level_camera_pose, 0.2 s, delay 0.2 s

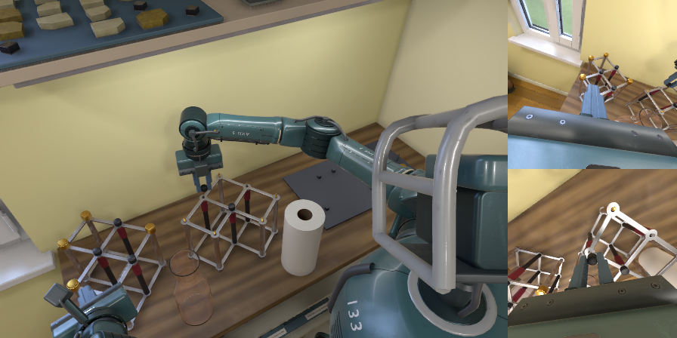R -143 695 668, 1 100 0, 97 -1 26, 18. L -301 589 304, -54 49 68, 78 -1 63, 0. Base. Camera 906, -1 69 73, 100 1 0
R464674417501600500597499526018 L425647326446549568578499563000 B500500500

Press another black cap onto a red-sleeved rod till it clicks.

R463675417500600500597500526000
